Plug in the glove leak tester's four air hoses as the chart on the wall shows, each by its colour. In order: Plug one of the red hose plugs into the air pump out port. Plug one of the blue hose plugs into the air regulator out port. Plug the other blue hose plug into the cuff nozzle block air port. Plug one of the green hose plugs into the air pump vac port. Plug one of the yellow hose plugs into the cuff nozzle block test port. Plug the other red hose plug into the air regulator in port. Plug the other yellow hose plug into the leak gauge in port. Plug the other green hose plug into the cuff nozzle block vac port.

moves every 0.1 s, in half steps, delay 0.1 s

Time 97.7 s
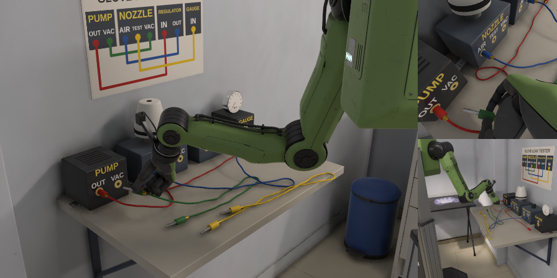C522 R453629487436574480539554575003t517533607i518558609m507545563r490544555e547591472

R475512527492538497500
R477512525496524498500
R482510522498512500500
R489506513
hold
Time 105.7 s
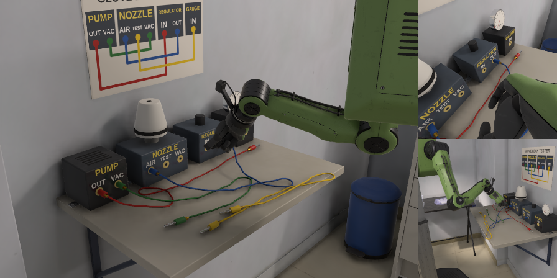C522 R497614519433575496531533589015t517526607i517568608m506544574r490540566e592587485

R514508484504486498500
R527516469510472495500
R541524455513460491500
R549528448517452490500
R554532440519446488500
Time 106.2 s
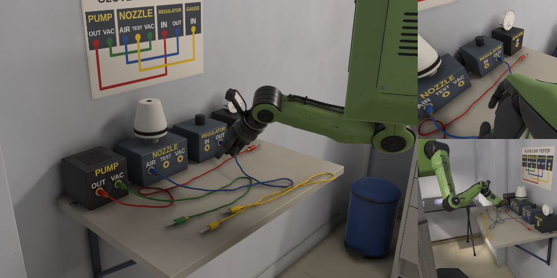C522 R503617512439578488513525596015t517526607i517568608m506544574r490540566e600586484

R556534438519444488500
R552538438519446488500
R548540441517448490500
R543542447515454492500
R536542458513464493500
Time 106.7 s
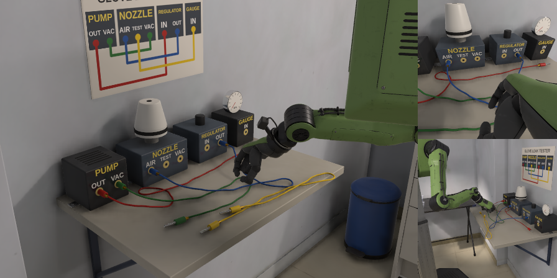C522 R518628496457587476465509593015t517526607i517568608m506544574r490540566e622579477

R523540471508478495500
R512534483502490498500
R507522493
R504508498
hold
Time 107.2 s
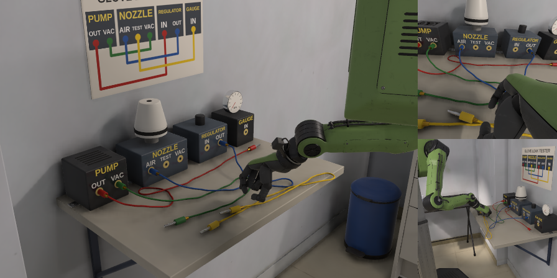C522 R522635492462589474455507589015t517526607i517568608m506544574r490540566e624579472

hold
R483508490
R466516482498500498500
R455526477
R459530478498498498500
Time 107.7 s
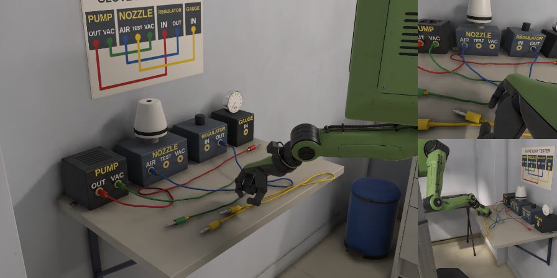C522 R518637490462589474456508589015t517526607i517568608m506544574r490540566e621583468

R472530485
R487524491
hold
R500504498500500500500
hold
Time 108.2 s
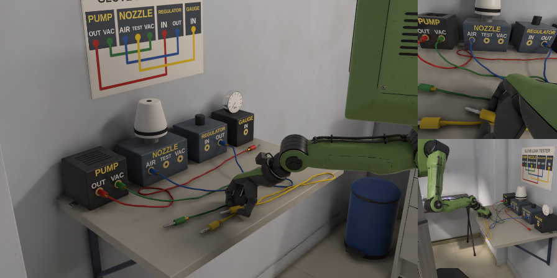C522 R513642487463589472455509589015t517526607i517568607m506544574r490540566e614588461

R500504498
Rt500503500i500497501
Rt500505500i500496501
Ri500495500
Ri501494500
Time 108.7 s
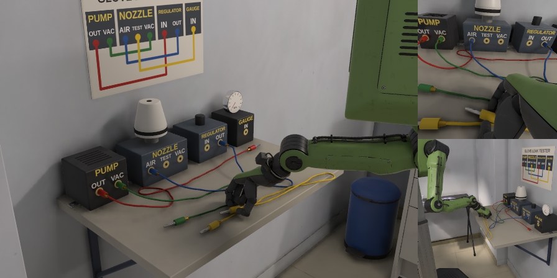C522 R512642487463589472454508589010t517530607i517565608m506544574r490540566e613588461

Rt501502500i501494500
Ri501494500
Rt500502499i500494499
Rt500503499i501494499
Rt500501499i500499499
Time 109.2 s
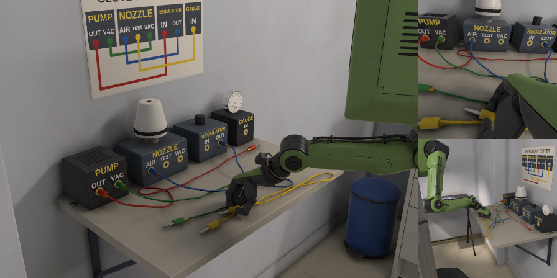C522 R512642487463589472454508589005t518532607i518559608m506544574r490540566e613588461

Rt501503498i501495497r500500499
Rt501508496i502491495m500500497r500500497
Rt501512495i502488494
Rm500500497r500500497
Rm501500497r500500497
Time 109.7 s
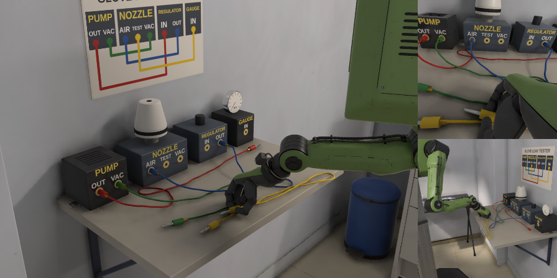C522 R512642487463589472454509589002t518533606i519558608m506544571r490540564e613588461

Ri502488494m501500497r500500497
Rt501511494m500500497r500500497
hold
Rt501512494m500500497r500501497
R502498500t502511494i493490494m500500497
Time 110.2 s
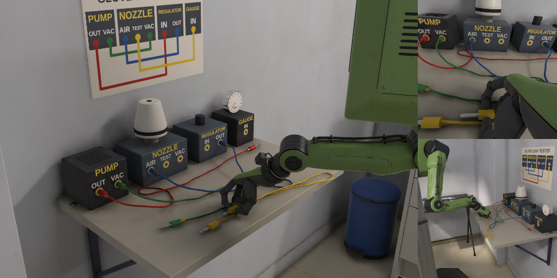C522 R512642487463589472455509589002t517534606i528557608m506544566r490541559e613588461

R500478504498506500500t502510495i493491495m500500497r500501498
R497458508494514501500t502509496m500501498r500501498
R490448515486524503500t501506497i499492496
R480450522483534506500m500501499r500501499
R469458531479540508500i500493496
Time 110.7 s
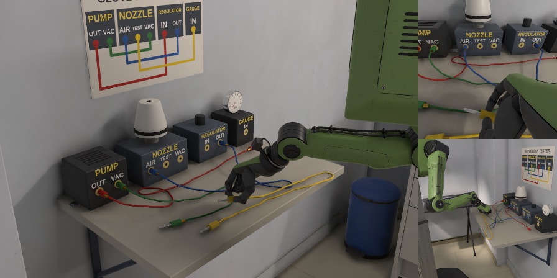C522 R511634489458586471465514593003t517534607i519558609m506545563r490542556e613588464

R462468538479544506500
R457478545479546506500
R455488547479546506500t501507496i501491495
R455494547481544506500
R455498547481544506500i502491495
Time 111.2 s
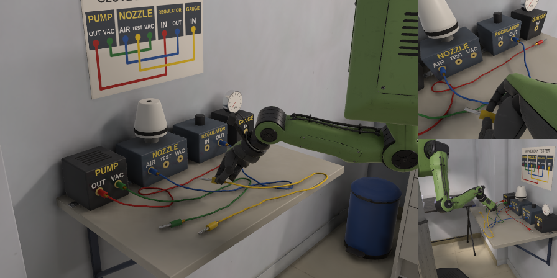C522 R500628499442578476502531595003t517534606i518558609m506545563r490543556e601591470

R455502547481544508500
R453504547481546508500
R455506547481546506500
R455508545481546506500
R455510545481546506500
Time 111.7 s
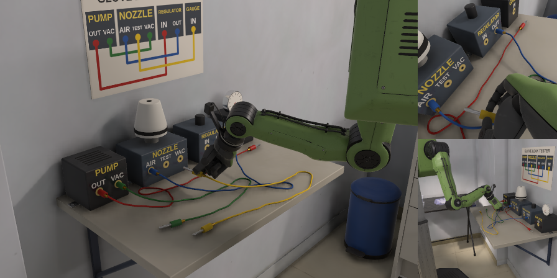C522 R488628511430570488535548580003t517534606i519558609m506545563r490543556e584593474

R454510543481544506500
R458512541483542506500
R464512536487534505500
R471512531492522503500
R479510524
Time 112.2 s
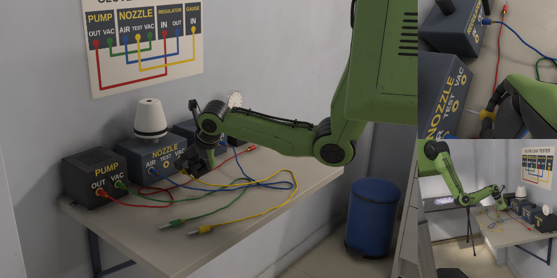C522 R476632523425566504557561555003t517534606i519558609m506545563r490543556e565590478

R489506513
hold
hold
hold
hold
R496502502499496492500
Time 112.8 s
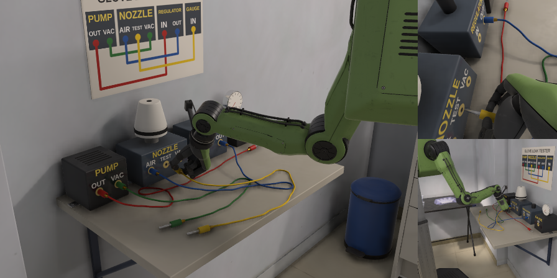C522 R474632524425566505557561554003t517534606i519558609m506545563r490543556e563590479

R494502505498490484500
R491502507498490486500
R493502507
R493500507
R495498507
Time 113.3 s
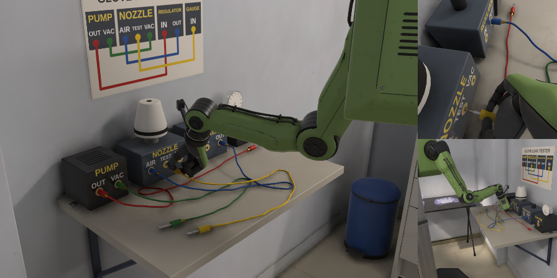C522 R473633526430572500559557557003t517534606i519558609m506545563r490543556e558588480

R496498504
R498500502500500500500
hold
hold
R498496504t500509495i502489493m500500501r500500501
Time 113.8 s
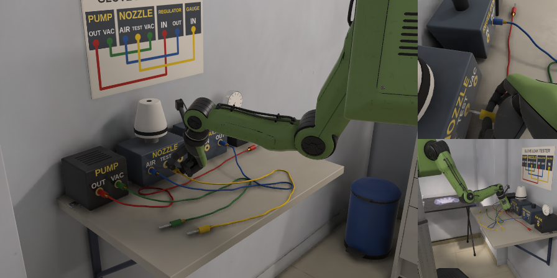C522 R472633526430572500559557557003t517534606i519558609m506545563r490543556e558588481

R497494506502502504500t501516491i503483488
R497494506501508512500t502522486i504478483
R494498505502514518500
R491496507500514514500i504477483
R487496509496510504500t504522486i505477483m500500499r500500499
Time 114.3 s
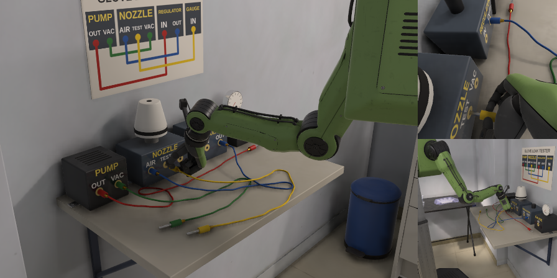C522 R471633528425566506558561554002t516534606i519558609m506545563r490543556e559588481

R483496512498506498500t505523485
R483498514498504498500
hold
hold
hold
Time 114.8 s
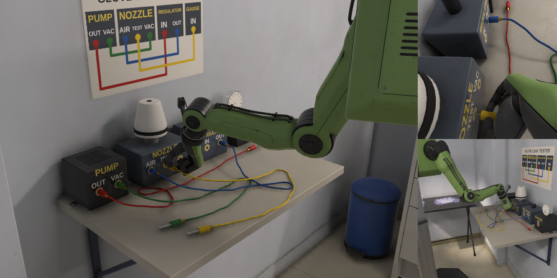C522 R470632529426566508560562550002t515534606i518558609m506545563r490543555e556587481

R489498509498506498500
R485498514494510497500
R482498516496508496500
R480498518498504496500
R480498520498502498500
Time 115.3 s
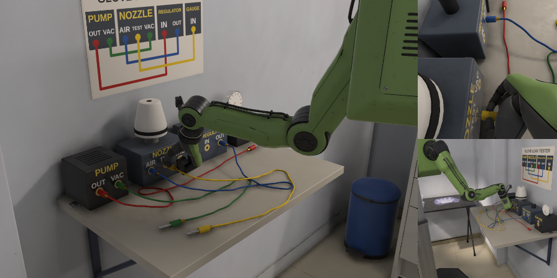C522 R468632530428568509564562545002t514535606i518558609m506545563r490543555e552586482

R482500518
R485500514502498502500
R487500511504494504500
R487500513504492504500
R489500511504492504500
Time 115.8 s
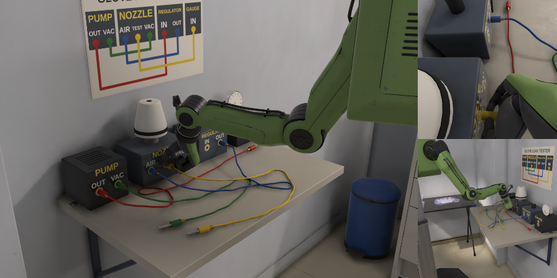C522 R467632531427568508563562547002t514535606i518558609m506545563r490543555e551585483

R495500507504492504500
R500500500504494504500
R500498498502496504500
R500498500
hold
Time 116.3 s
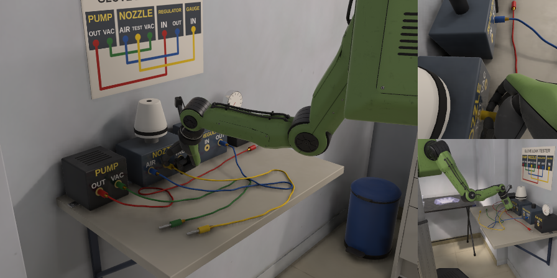C522 R467632531425565507559562551002t515534606i518558609m506545563r490543555e555586482

hold
R500498498t505520491i504479489m500500501r500500501
R502498498t505501512i499498510m500499505r500499505
R504498498t497472520i496531518m500501507r500498508
R500498498502498500500t494459514i497542513m500499509r500500507
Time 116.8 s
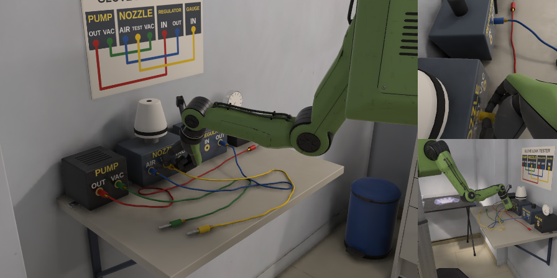C522 R469631531424565508559562552012t517529620i516566623m506545567r490541560e556587482

R508486501504496496500t496461503i499536502r500499505
R523468504507492493500t503475496i501516497m500499504r500499503
R532462503511480487500t504492498
R532464501516468482500t502500500
R528466501518458478500
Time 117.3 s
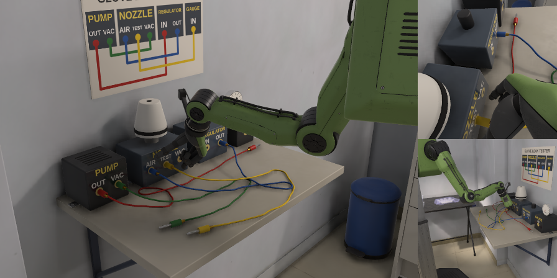C522 R474625531430571503556553564068t515490623i515601625m506544574r490540566e561587484

R528468497521452474500
R532470495521448474500
R535470490521446474500
R539474486521446474500
R538478484521448474500
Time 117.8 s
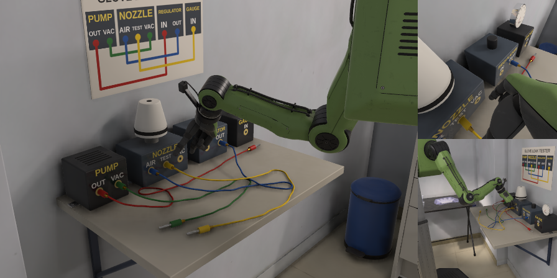C522 R483617529450586490529527592067t515491624i515601625m506544574r490540566e569587488

R536482482521450474500
R532484482520452476500
R528486483516460480500
R523490485512468485500
R513494491507482491500
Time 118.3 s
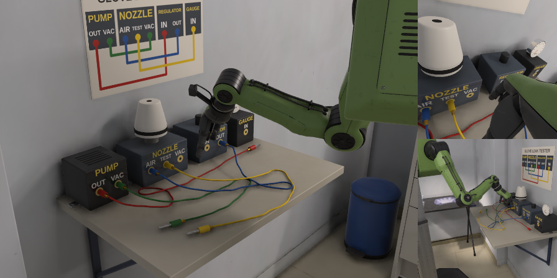C522 R492614526470595489498511599067t515491624i515601625m506544574r490540566e576587489

hold
hold
R500502500500500500500
B500500499
R500500500 B500500489
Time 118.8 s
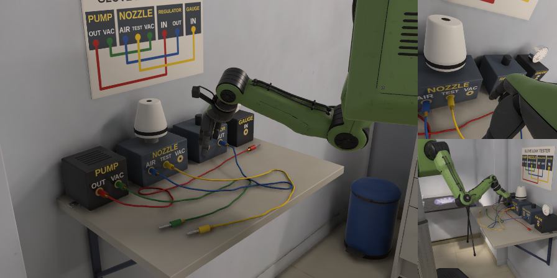C522 R493614525473596490493508599067t515491624i515601625m506544574r490540566e578587489

B500500472
R502500500 B500500454
B500500441
R504500502 B500500437
B500500440
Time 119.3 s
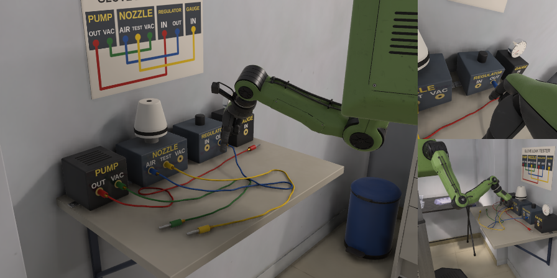C522 R510614536472596494506508599067t515491624i515601625m506544574r490540566e588587489

B500500452
B500500470
R498500498
R496498498
hold
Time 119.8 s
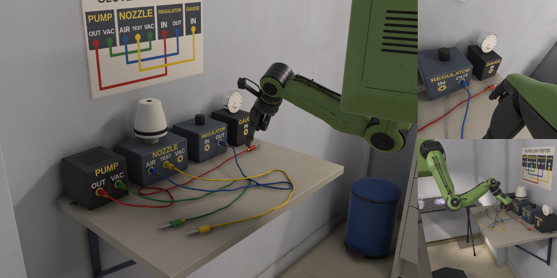C522 R526614543471596497518508598067t515491624i515601625m506544574r490540566e600587487

hold
R500500500
hold
hold
R501502512503490492500
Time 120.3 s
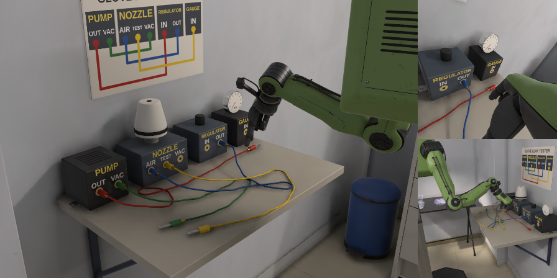C522 R526614543471596497518508598067t515491624i515601625m506544574r490540566e599587487

R505504524506478483500
R508504533509470475500
R510504539511464471500
R511506543513460468500
R509508543512458466500
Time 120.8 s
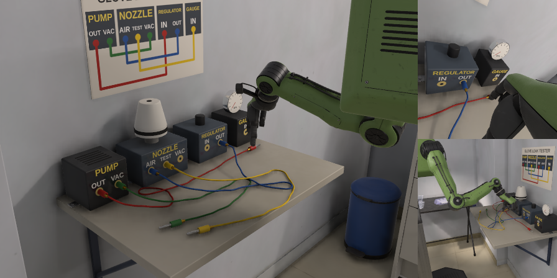C522 R528615550490600499496500600067t515491624i515601625m506544574r490540566e598585490

R511508545512456466500
R511508545512456464500
R511510545512456464500
R511514543512456466500
R512516541513458468500
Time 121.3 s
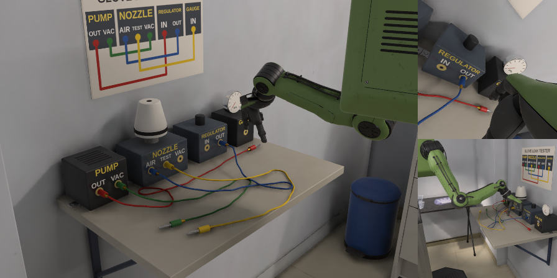C522 R532618563521597513454498589067t515491624i515601625m506544574r490540566e595582496

R512518537511460471500
R509520531509464473500
R507522527508472479500
R506524519505482487500
R505526511
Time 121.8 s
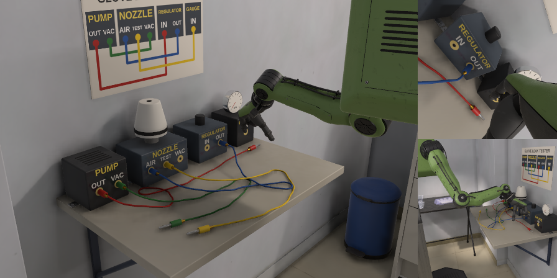C522 R535623572535589528431505572067t515491624i515601625m506544574r490540566e594581497

R502518504
hold
R500500500
hold
R500502500500500500500
R502518498
R502536496498498500500
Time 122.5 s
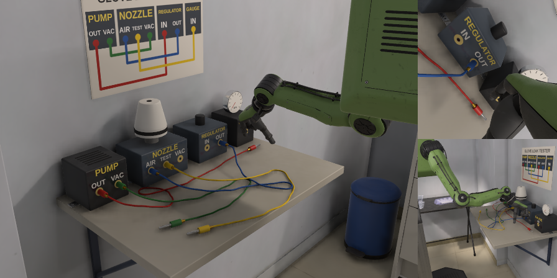C522 R535626573535589528431505572067t515491624i515601625m506544574r490540566e594582497

R502548496498498502500
R502548498498498502500
R502538498498498500500
R500524500
R498512500500498500500
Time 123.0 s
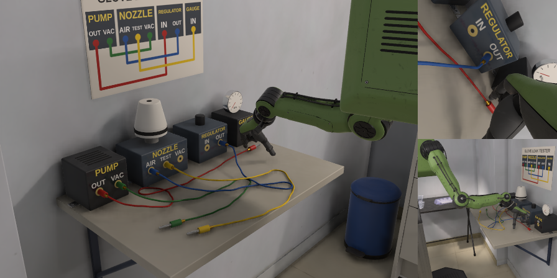C522 R536636572534590527429506570067t515491624i515601625m506544574r490540566e592583495

hold
hold
hold
R504498496t500506501i500497500
R507498493t500513500i500490500
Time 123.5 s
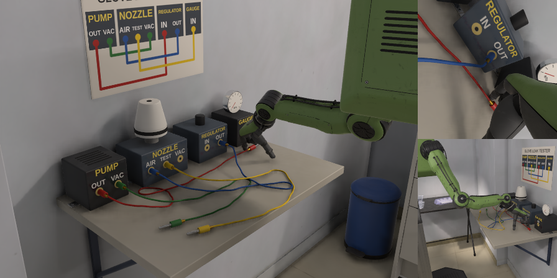C522 R536638572533590527429506570067t515491624i515601625m506544574r490540566e592583495

R509500491t500513497
R511500491t500510493i500494497
R511500489t500511487i499492488
R507498491t501510485i501488482
R504494498500502500500t501512489i501490485
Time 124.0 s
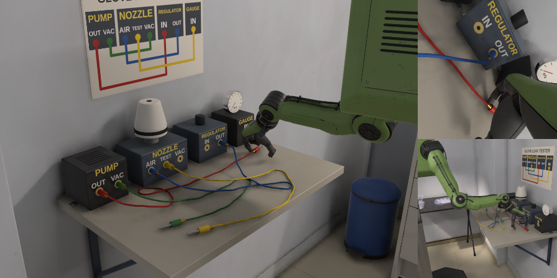C522 R538637570534590527429505570040t515510617i515586622m506544574r490540566e596584494

R502488504500504500500t501512495i501491494
R499484508500506502500t500507498i501490499
R499486510500506502500t500502500i500495500
R498486514500506500500i500496500
R500488516498506500500i500498500
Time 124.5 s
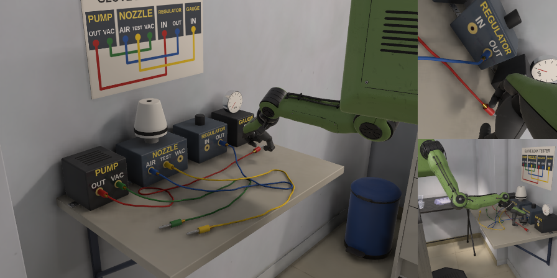C522 R538635571534590526431505572018t516524606i517569608m506544574r490540566e596583495

R498490516498506500500t500503500
R500492516500506500500t500501499i500497499
R498492518500506500500t501505498i501494498m500500498r500500498
R500492518500506500500t501500500i500499500m500500501r500500501
R498494516500506502500t501501501i500502501m500500501r500500501
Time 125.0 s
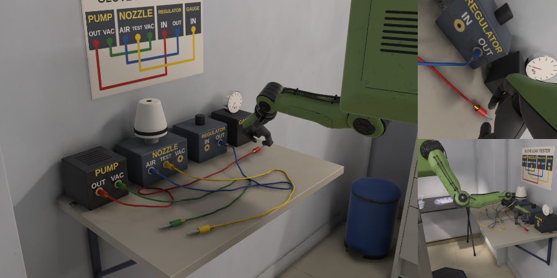C522 R538632575535591524435505576014t517526606i518565607m506544573r490540565e593581497

R500494518500506502500
R500494518500506500500
R500494518498506500500
R498494518
R498496516500504500500
